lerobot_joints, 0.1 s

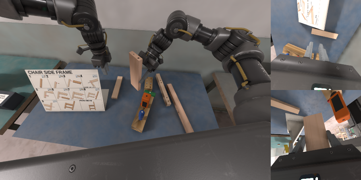R joints 87 31 -78 100 -70 32 47, 464 -64 273, -35 61 -71, -87 -50 0, 70. L joints 118 10 -117 96 -66 25 69, 533 101 267, 0 0 -100, 96 -27 0, 20. Torso joints 734. Base. Camera 121 -10 657, 55 -8 -83, -14 -99 0
{"right_j1.pos": 86.5, "right_j2.pos": 31.0, "right_j3.pos": -77.8, "right_j4.pos": 99.6, "right_j5.pos": -69.6, "right_j6.pos": 32.4, "right_j7.pos": 47.4, "right_grip.pos": 63, "left_j1.pos": 117.6, "left_j2.pos": 10.1, "left_j3.pos": -117.4, "left_j4.pos": 95.6, "left_j5.pos": -65.5, "left_j6.pos": 24.9, "left_j7.pos": 68.7, "left_grip.pos": 19, "t1.pos": 733.5, "forward.pos": 0.0, "left.pos": 0.0, "turn_left.pos": 0.0}

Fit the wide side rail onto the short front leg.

{"right_j1.pos": 86.3, "right_j2.pos": 31.2, "right_j3.pos": -77.7, "right_j4.pos": 99.6, "right_j5.pos": -69.3, "right_j6.pos": 32.5, "right_j7.pos": 47.0, "right_grip.pos": 54, "left_j1.pos": 117.6, "left_j2.pos": 10.0, "left_j3.pos": -117.4, "left_j4.pos": 95.5, "left_j5.pos": -65.6, "left_j6.pos": 24.9, "left_j7.pos": 68.7, "left_grip.pos": 19, "t1.pos": 733.6, "forward.pos": 0.6, "left.pos": 0.0, "turn_left.pos": -0.2}
